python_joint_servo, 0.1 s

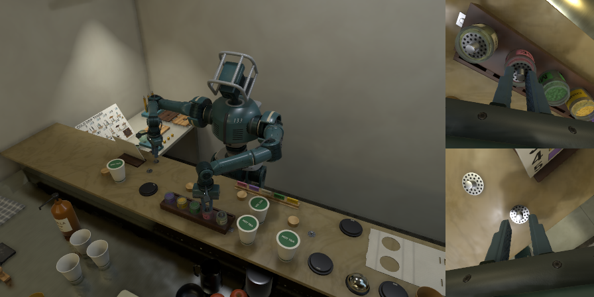R joints 122 95 -115 135 -94 95 -110, 307 -374 55, 10 -7 -99, -51 -86 1, 26. L joints 106 20 -107 68 -72 86 -115, 562 117 90, 0 1 -100, 34 -94 -1, 18. Torso joints 503. Base. Camera 1341 615 1063, -72 -38 -58, -46 89 -2
right.servo_j([2.133, 1.654, -2.015, 2.350, -1.634, 1.652, -1.912])
right.gripper.move(0.026)
left.servo_j([1.852, 0.344, -1.865, 1.185, -1.253, 1.501, -2.006])
left.gripper.move(0.018)
torso.move(0.503)
base.move(0.000, 0.000, 0.000)

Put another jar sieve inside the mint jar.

right.servo_j([2.075, 1.657, -2.054, 2.352, -1.700, 1.581, -1.908])
left.servo_j([1.860, 0.343, -1.861, 1.182, -1.249, 1.513, -2.008])
left.gripper.move(0.026)
